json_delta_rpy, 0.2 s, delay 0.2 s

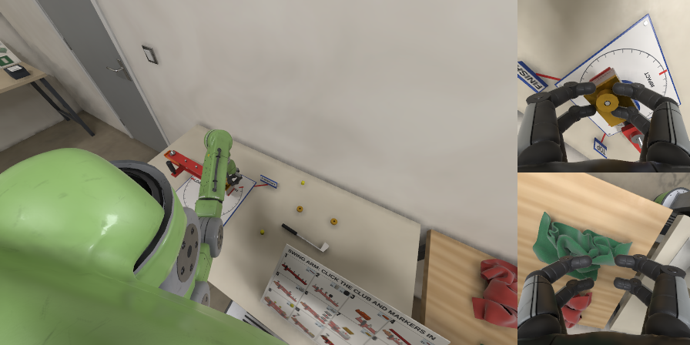R 227 -645 195, 0 0 -100, -31 95 0, 28, tips 18 -22 130, 18 22 130, -18 22 130, -18 -22 130. L 429 395 157, -1 1 -100, -80 60 1, 21, tips 18 19 131, 18 -18 131, -18 -18 131, -18 19 130. Base. Camera 97 36 849, 52 31 -79, 51 -86 0

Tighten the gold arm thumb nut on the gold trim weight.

{"right": {"grip": 0.23}, "left": {"position": {"x": -1.3, "y": 1.4, "z": -0.2}, "rotation": {"roll": 0.0, "pitch": 0.0, "yaw": -0.3}, "grip": 0.16, "thumb": {"thumb_x": 0.1, "thumb_y": -1.2, "thumb_z": 0.0}, "middle": {"middle_x": 0.0, "middle_y": 1.1, "middle_z": -0.2}}}
